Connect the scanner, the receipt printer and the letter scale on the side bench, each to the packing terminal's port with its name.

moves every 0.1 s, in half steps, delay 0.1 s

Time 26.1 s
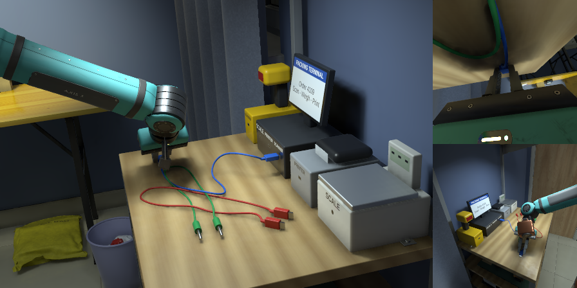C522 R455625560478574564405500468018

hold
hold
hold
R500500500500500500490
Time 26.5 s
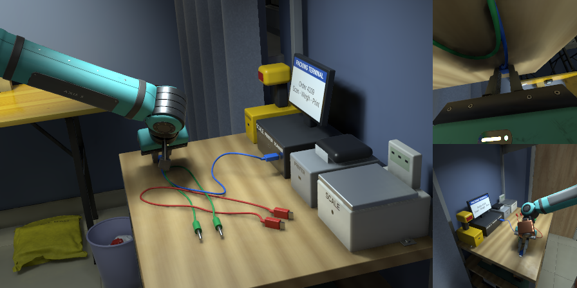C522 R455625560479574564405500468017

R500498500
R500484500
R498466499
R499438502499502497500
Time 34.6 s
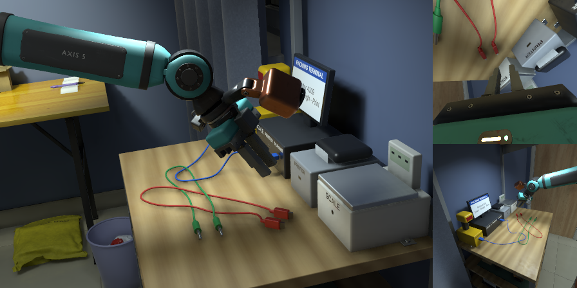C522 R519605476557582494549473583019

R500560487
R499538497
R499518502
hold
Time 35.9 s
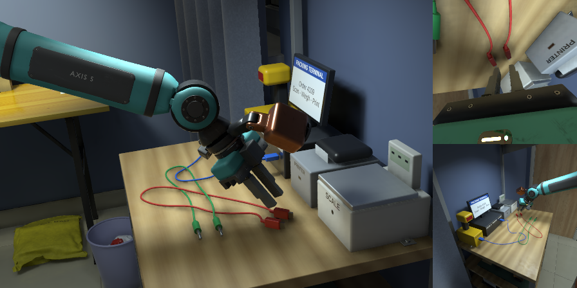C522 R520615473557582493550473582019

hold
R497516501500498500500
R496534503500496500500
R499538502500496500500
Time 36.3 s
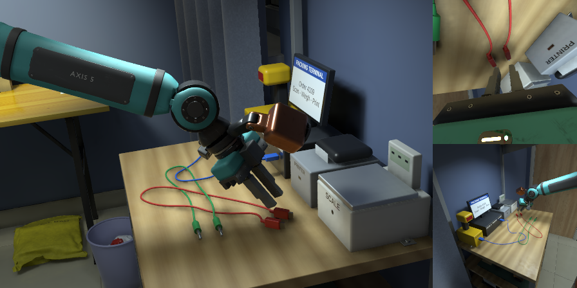C522 R519617474557582493550473582019

R502526501
R500510500
hold
hold
hold
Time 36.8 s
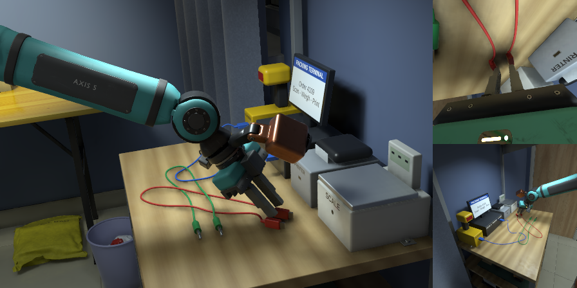C522 R520620474557582493549473583019

R498504499
R497504496
R495504493
R492502489
R490502488499498502500
R492506489484498509500
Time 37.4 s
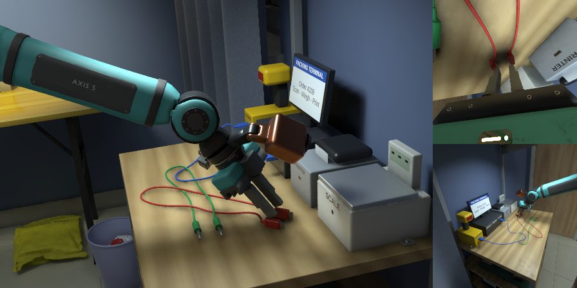C522 R519620473557582494549473583019

R491510491466500521500
R493514492453502529500
R493516492448504534500
R494516490446506533500
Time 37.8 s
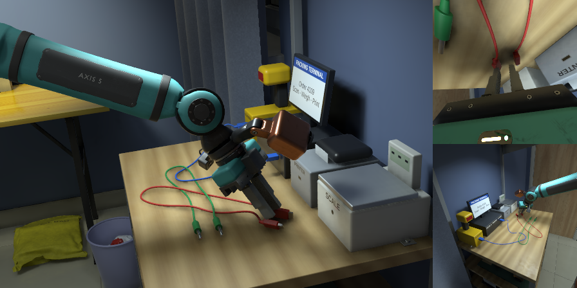C522 R518621471548585477550495586020

R492516489448506534500
R492514489456508527500
R491508486468510522500
R490500485480510512500
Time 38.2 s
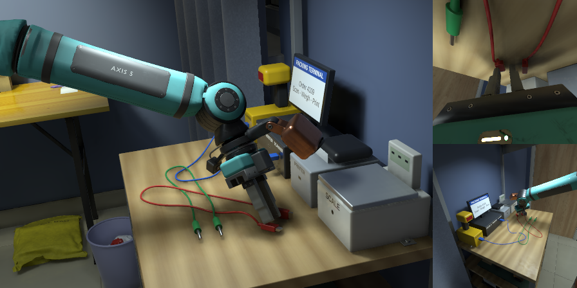C522 R517624469531582451551529581019

R489496483492510507500
R490496485499510502500
R491496486505510496500
R494500490513508489500
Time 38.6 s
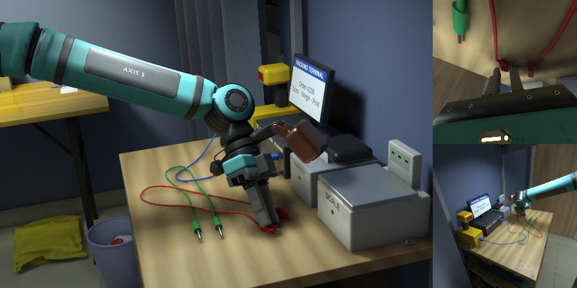C522 R515624466525580445555535576019

R494502494524504481500
R495504497531500476500
R494504499535500473500
R495502502531500476500
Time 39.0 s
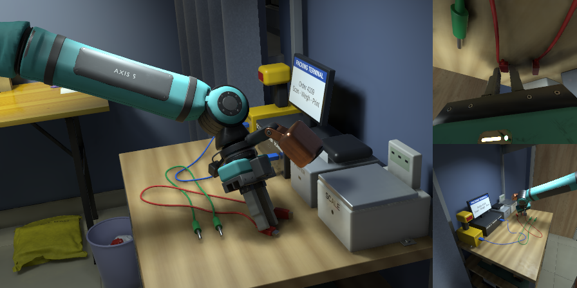C522 R515625465532584456559518578019

R496500500526500480497
R496500503
R497502501507500495500
R497504501
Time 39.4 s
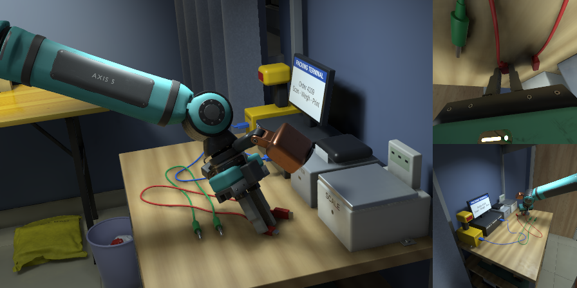C522 R514625465541585468560501580017

hold
R497504501
R497504501500500500500
hold
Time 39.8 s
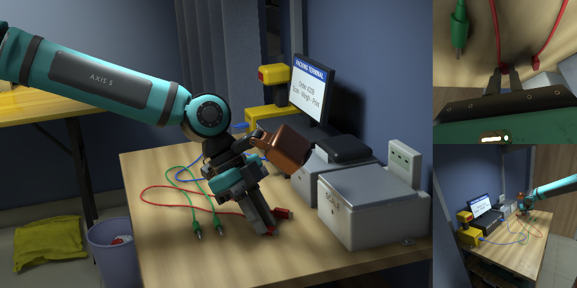C522 R514626465542585468561500580018

hold
hold
R500500500500500500491
R500498500500500500491
R500482500500500500491
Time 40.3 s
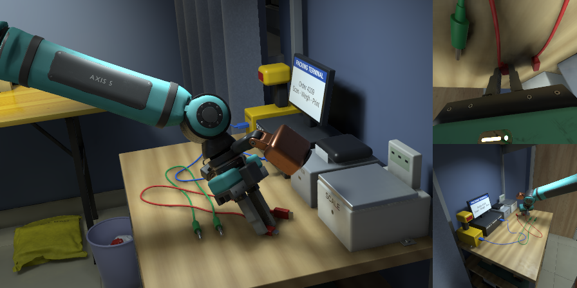C522 R514626465542585468561500580017

R499462502
R496434503500498500500
R493416512500496500500
R489420542500486500500
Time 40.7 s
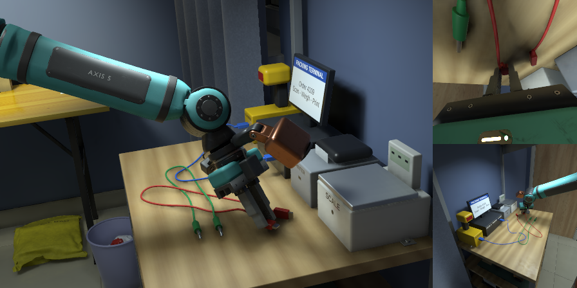C522 R514619465542585469560500580016

R485434578500474500500
R478460613500462500500
R474480634500456500500
R471494643500452500500
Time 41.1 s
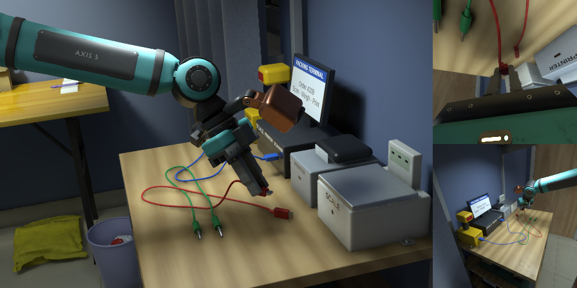C522 R512609479546585475547500588016

R471498648502450501500
R470500650503450499500
R468500649503450499500
R468500649503450499500
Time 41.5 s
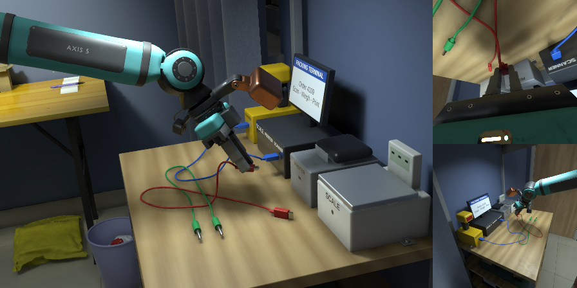C522 R507609504551585489519501598016

R470500645502452501500
R484506636502454501500
R500514623502460501500
R523524594502468501500
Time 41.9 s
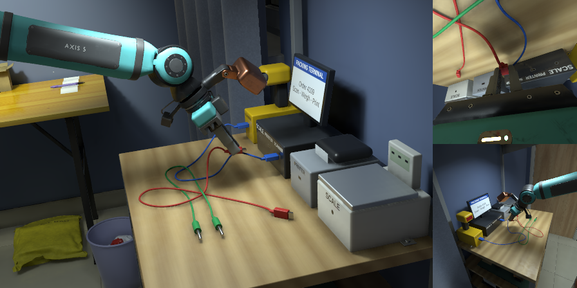C522 R503609529552585504491501600016

R539530566502478501500
R545532542503486499500
R540526528501492498500
R524514515501496498500
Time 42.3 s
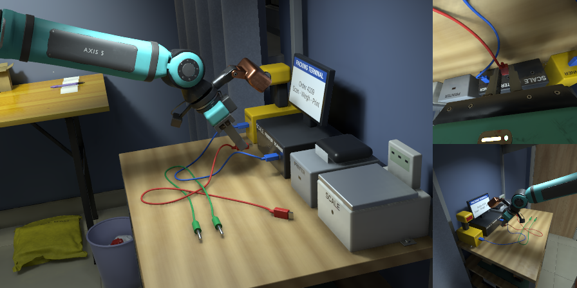C522 R509615541551585511478500598016

R511504506
hold
hold
hold
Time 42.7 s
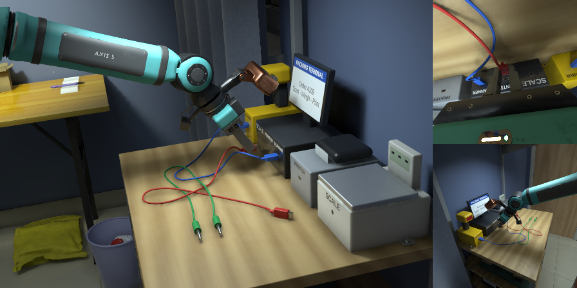C522 R511616542551585512477500597016

hold
hold
hold
R499498497
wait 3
R511496497
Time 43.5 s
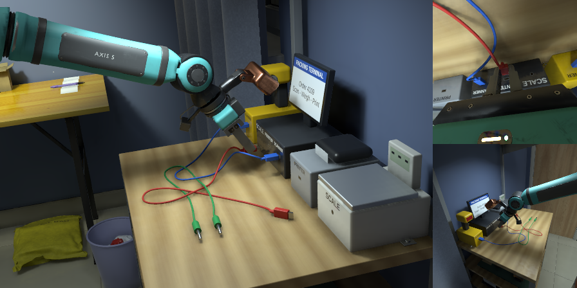C522 R512616542551585512477500597016

R521494495500498500500
R527494496
R522496501
R514498503500500500500
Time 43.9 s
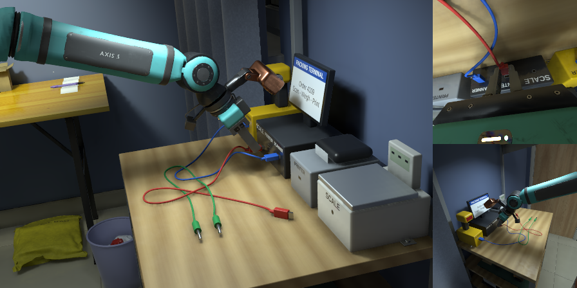C522 R516616541551585513476500597016

R512498504
R511496501
R512496502
R514498503
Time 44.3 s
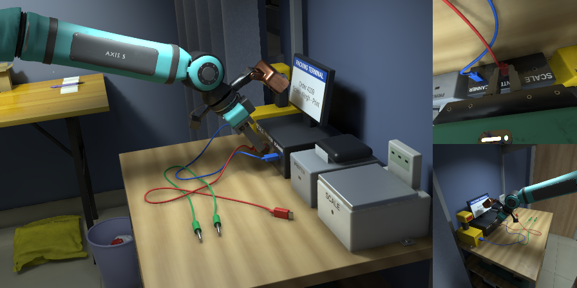C522 R518616542550585512476500597016

R519498503
R522498505
R527498505
R522498505
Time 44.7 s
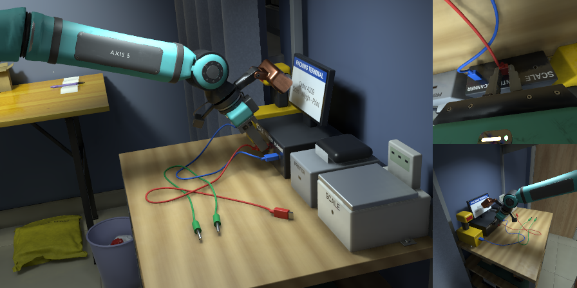C522 R519616543549586512476500597016

hold
R510498503
R504498500
R500498500
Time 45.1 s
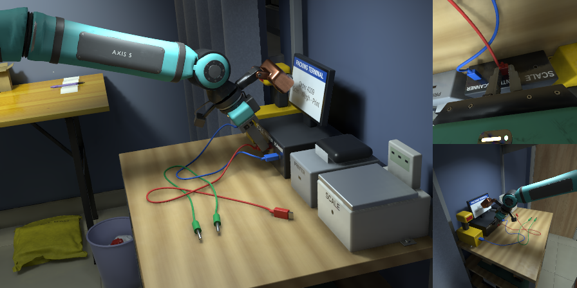C522 R519616543549586512476500597016

R498498499
R498498499
hold
hold
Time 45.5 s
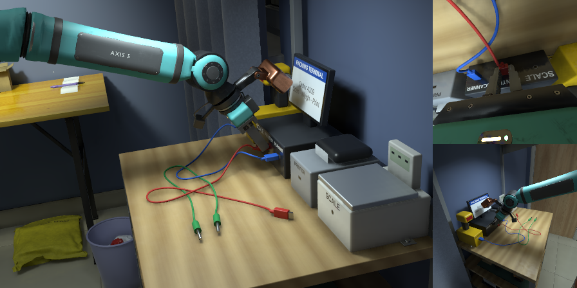C522 R519616543551585512476500597016

R498498499500500500517
hold
hold
R498496499
R496488498
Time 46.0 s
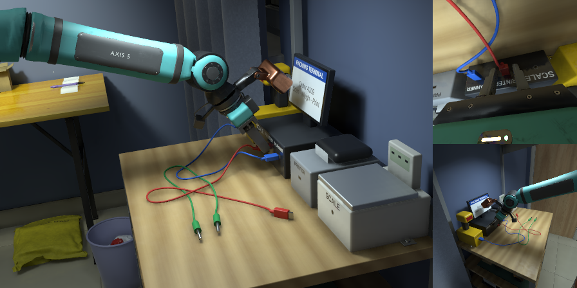C522 R519616543550585512476500597033

R492474498
R491464486
R492458468
R500466445
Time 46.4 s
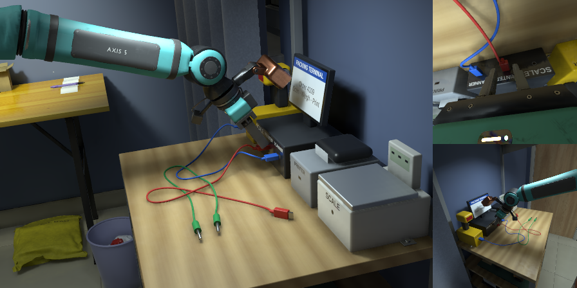C522 R518611541550585512476500597033

R507478427
R513498425
R516514436
R514526457
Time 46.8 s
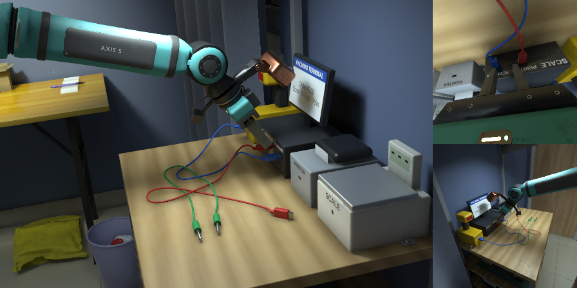C522 R520610529550585513476500597033

R511532479
R508528493
R504520500
R502508501
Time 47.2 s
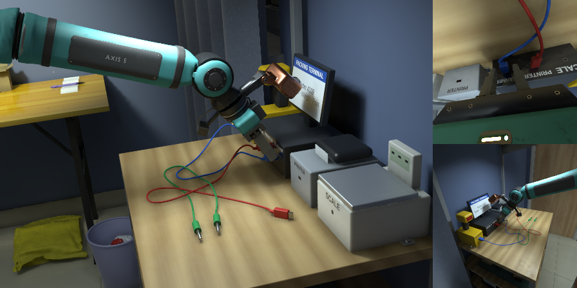C522 R522615526550586513476500597033

hold
hold
R498498499500500500466
hold
hold
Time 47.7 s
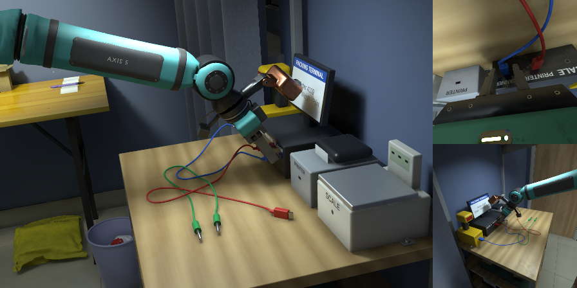C522 R523616526550586512476500597021

hold
R500498500
R504498502
R508498502
R512498502
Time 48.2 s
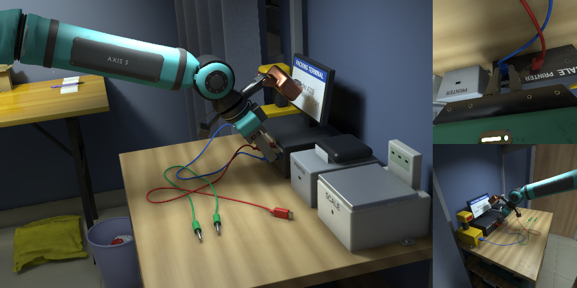C522 R523616526550586512476500597016

R516498504
R516498504
R518498505
hold
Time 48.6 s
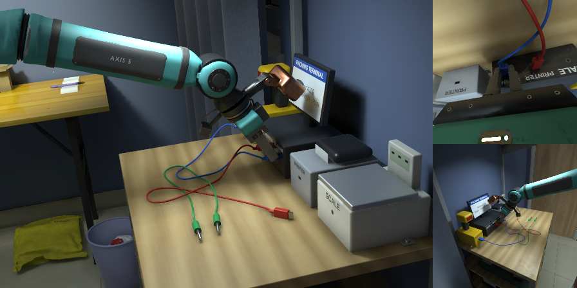C522 R523616526548587512476500597016

R519498503
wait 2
R511498501
R504498500
R500498500
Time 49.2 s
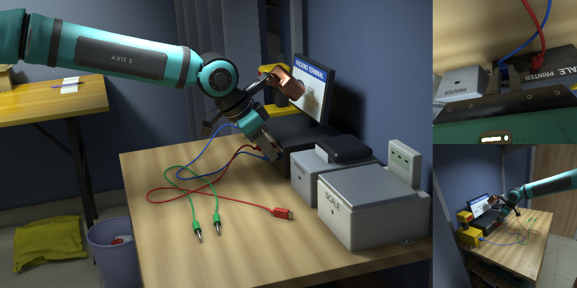C522 R523616526548587512476500597016

R496498500
hold
R496498498
hold
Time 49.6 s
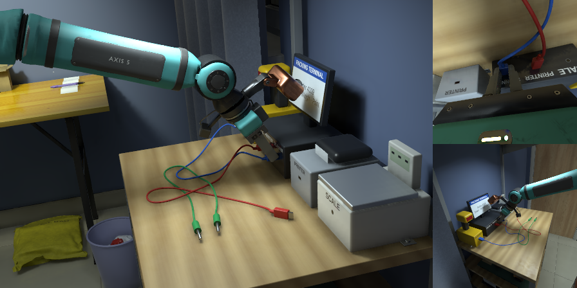C522 R523616526550585512476500597016

hold
R496498498500500500517
hold
hold
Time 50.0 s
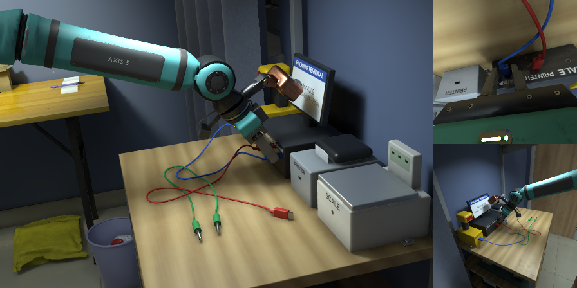C522 R523616526551585513476500597033

hold
R494490499
R488476498
R478456495
R468438492
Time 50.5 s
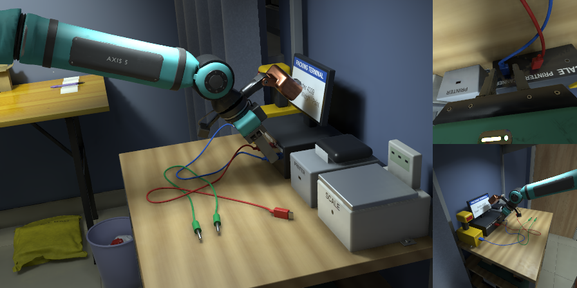C522 R522614526550585513476500597033

R466430475503508499500
R472428451506522501500
R487442418515538501486
R507466388521556502500
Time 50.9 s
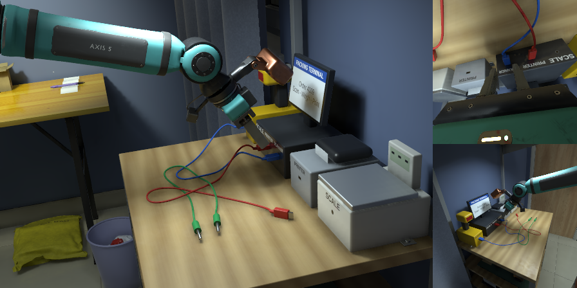C522 R517603521551585511483498599033

R522488369525566500500
R532500359526572498500
R531510365523570494500
R530522376520564492500
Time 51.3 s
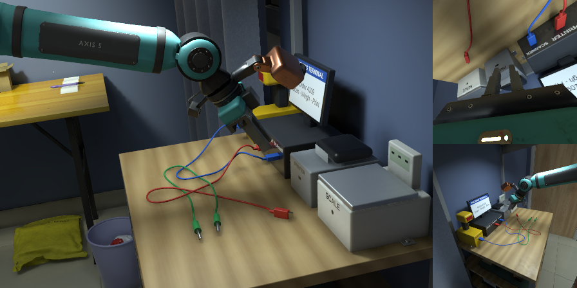C522 R521600499554584504522482596019

R522540403515550492500
R514558440509532496500
R506564472504516497500
R500558491
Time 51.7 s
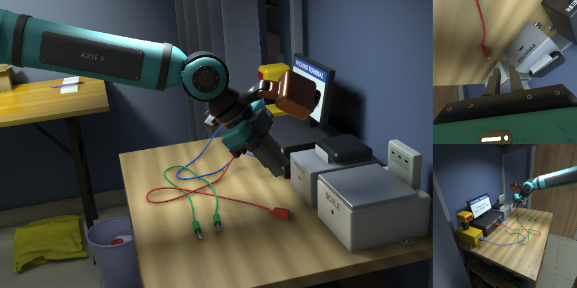C522 R525608483556582496546472584019

R499540497
R498520499
hold
R497500501
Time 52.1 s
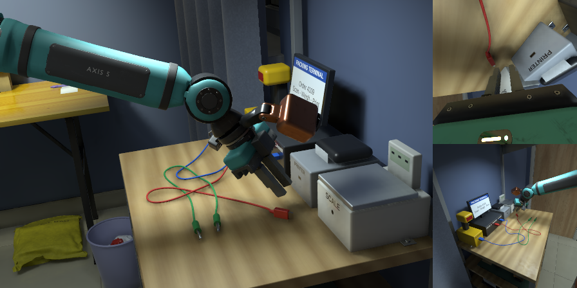C522 R525615482557582495547472584019

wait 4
R496496503
hold
hold
hold
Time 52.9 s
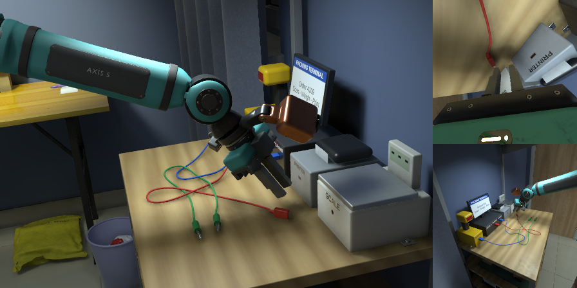C522 R525615482557582495547473584019

R497516501501502498500
R497534501
R497538501
R500526500
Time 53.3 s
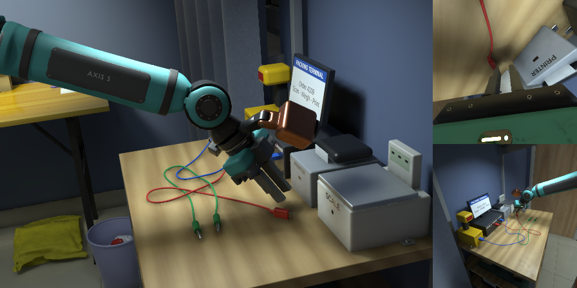C522 R525620483557582495548472583019

hold
R498506499
R497504496
R495504493
R492502489
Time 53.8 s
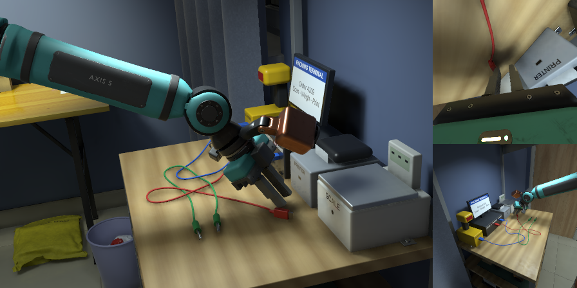C522 R525620482558582495548472583019

R491504486496500503500
R490506488483500511500
R492510489466502521500
R493514492453502529500
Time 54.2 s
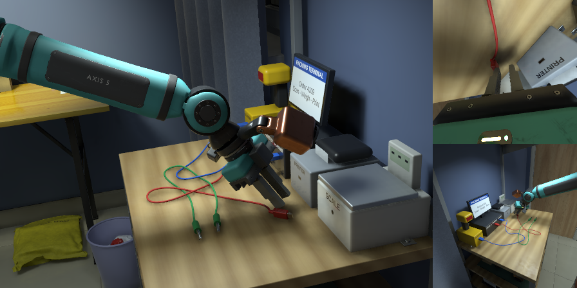C522 R524620480555583490548478585019

R493516492447504531500
R494516490446504533500
R494516490448506534500
R494514490455508528500
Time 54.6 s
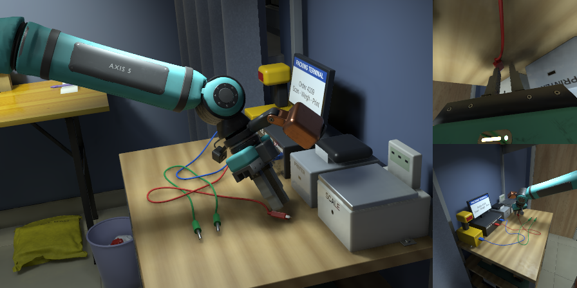C522 R522622478539584463551514585020

R493508487466510521500
R490500485480510512500
R489496483493510505500
R489496483500510500500
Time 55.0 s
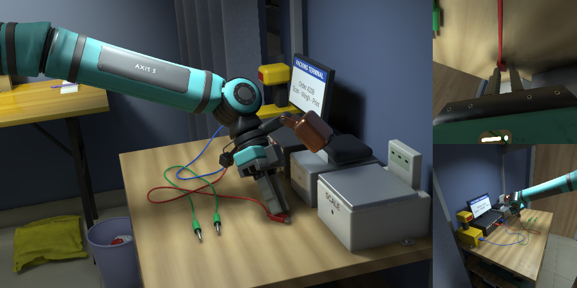C522 R521624476527579446552535578019

R490496485505510496500
R491500491515508490500
R496502495523504483500
R496504498531502476500
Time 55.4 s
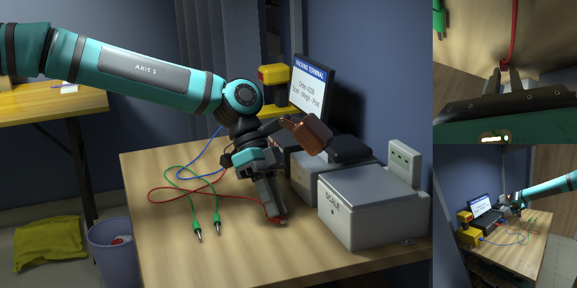C522 R520624474527581448558530576019

R496504500535500473497
R493502501533500477490
R495500502526498480497
R497502501516500488500
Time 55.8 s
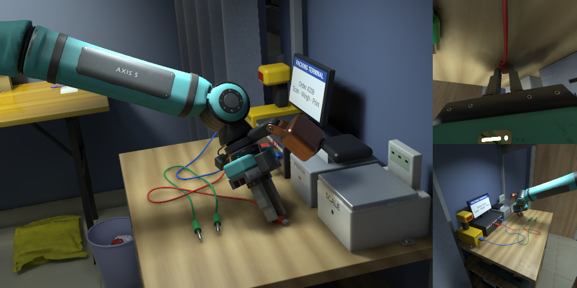C522 R520625474539585464560506579016

R497504501
R497504501501500498496
R497506501500500500509
hold
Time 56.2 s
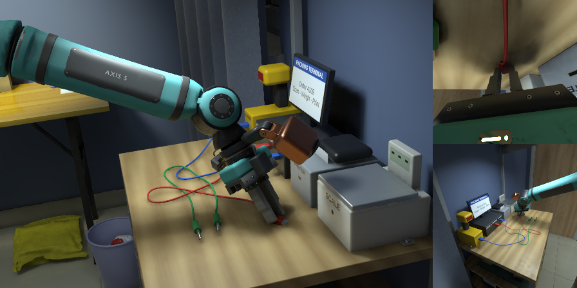C522 R520625474542585468561500580017

hold
R499504502500500500509
hold
hold
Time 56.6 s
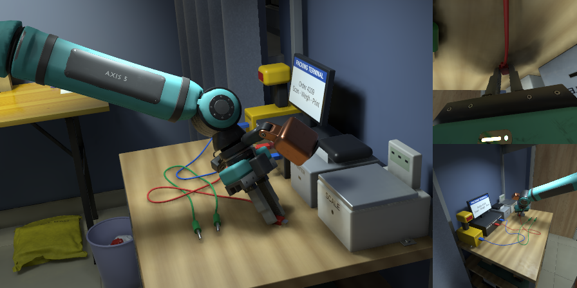C522 R519626474542585468561500580018

R499500502500500500490
R500498500
R499484502
R499464502502498501500
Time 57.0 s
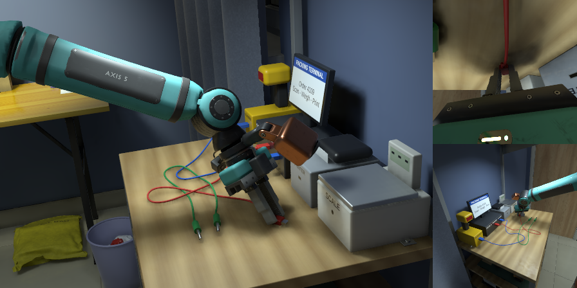C522 R519626474542585468561500579016

R496436503500496500500
R494418506500490500500
R488420523500468500500
R481434540500442500500
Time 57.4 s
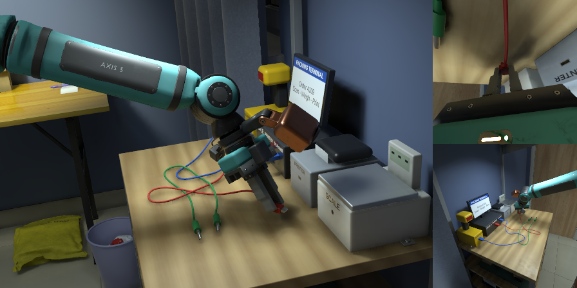C522 R519616475543585470558500582016

R474458554500422500500
R472478560501416498500
R481498565501414498500
R494512567503418499500
